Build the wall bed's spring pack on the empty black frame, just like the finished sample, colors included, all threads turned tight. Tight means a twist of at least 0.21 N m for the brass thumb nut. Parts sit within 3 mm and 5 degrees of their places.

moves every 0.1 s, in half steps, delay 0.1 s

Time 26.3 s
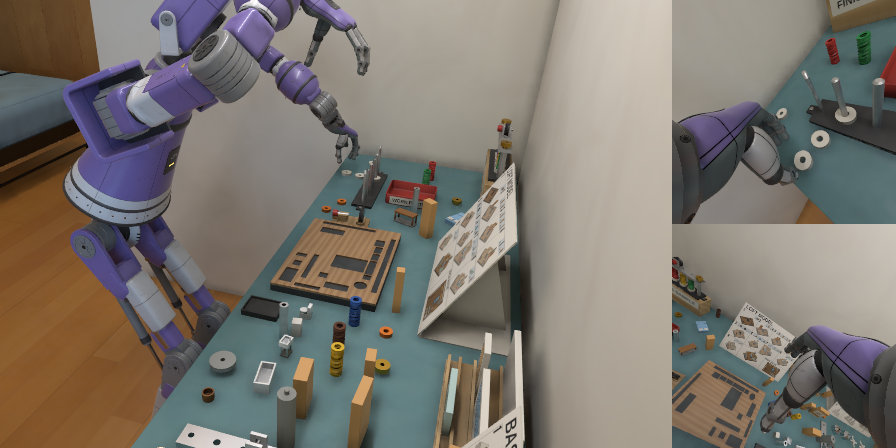C528 R502560542500600500596500473096t515488623i521606624m504606625r487607622e454552491 L517672696500600500428500430045t515483624i523423625m506423625r490460566e438584698

L508546492
L504542496
L500530498
L500518500
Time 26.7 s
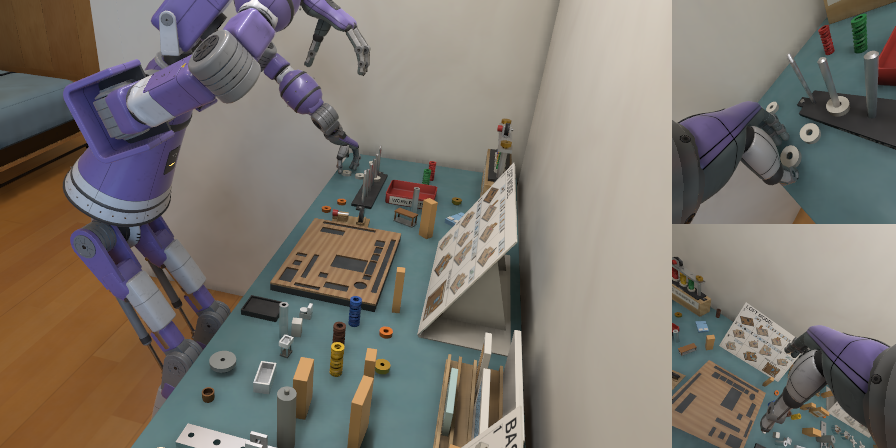C528 R502560542500600500596500473096t515488623i521606624m504606625r487607622e454552491 L518681695500600500428500430045t515483624i523423625m506423625r490460566e443587697

hold
L500502500
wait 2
Lt500494500i500506500m500506500
L500500500500502500500t500489500i500511500m500511500
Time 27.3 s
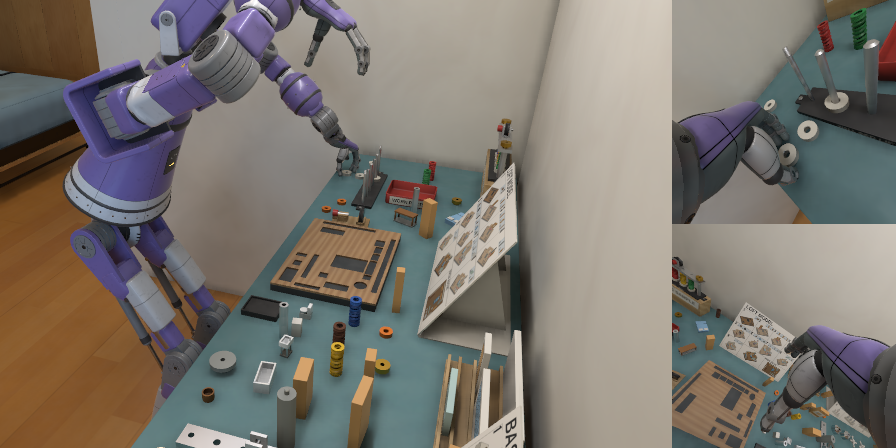C528 R502560542500600500596500473096t515488623i521606624m504606625r487607622e454552491 L518682695500600500428500430045t515483624i523423625m506423625r490460566e443588697

Lt500496500i500502500m500502500
L500500500500498500500t501483496i499508498m500508497r500500498
Lt503469489i498515496m499515494r500500497
Lt505459481i498522493m499521491
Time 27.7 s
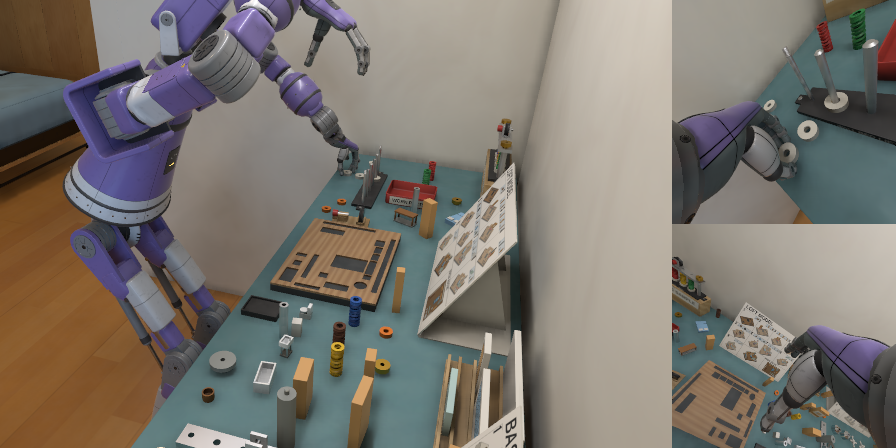C528 R502560542500600500596500473096t515488623i521606624m504606625r487607622e454552491 L518682695500600500429500430025t516471623i523431625m506432624r490460564e443588697

Lt504463483i498522493m499519492r500500497
Lt504462483r500500497
Lt504463483
Lt504466484i497520493m500517493r500500497
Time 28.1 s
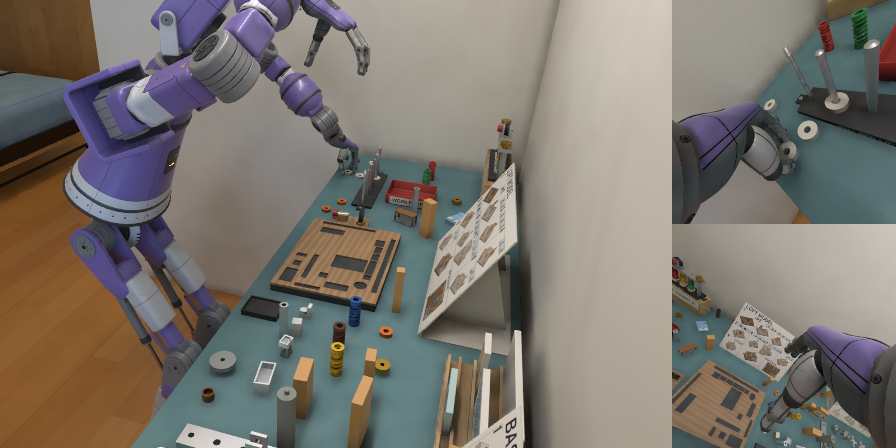C528 R502560542500600500596500473096t515488623i521606624m504606625r487607622e454552491 L518682695500600500429500430023t515470624i524431625m505433624r490460561e443588697

Lt503471488i498517495m501514495
L500492500t503474490i498516495m501512496r500499497
L500482498t502476491i498515496m501511496
L504468496500504500500t502478492i498514496r500499498
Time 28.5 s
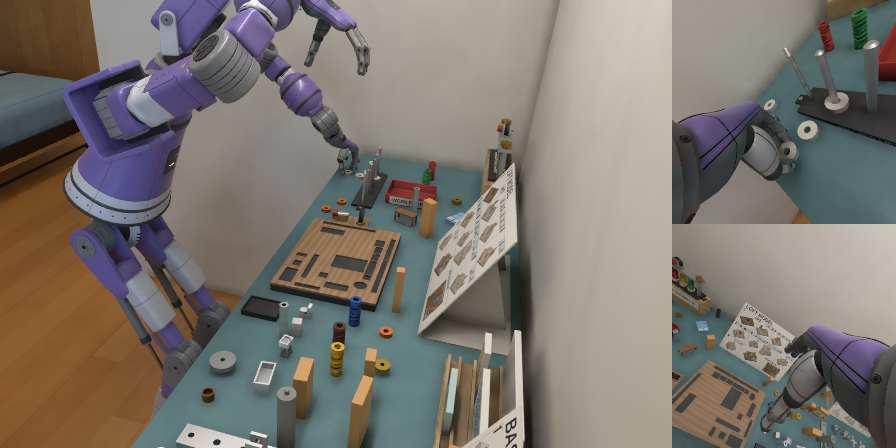C528 R502560543500600500596500473096t515488623i521606624m504606625r487607622e454552491 L518681695500600500429500430024t515471624i524431625m506433625r490459558e442587697

L508456494500510500500t502480493i498513496m500510496r500499498
L514444490500518500500t502481494i498512497m499510497
L519440481500528502500m499509497r500499499e476488507
L527440473500538502500t502479493i498512497m499510497r500499500
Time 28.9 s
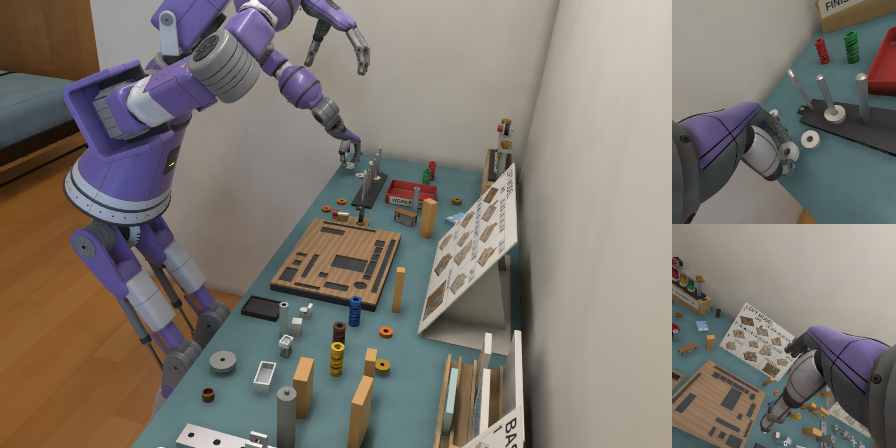C528 R502560542500600500596500473096t515488623i521606624m504606625r487607622e454552491 L521671693500600500422500437024t515471624i524432625m506433625r490458556e438584698

L533444467500546500500t502478492i498513496
L535446465500550500500t503476492i498514496m500511496
L537446465500552500500t503474491i498515496
L537446465500552498500t503473490m500512495
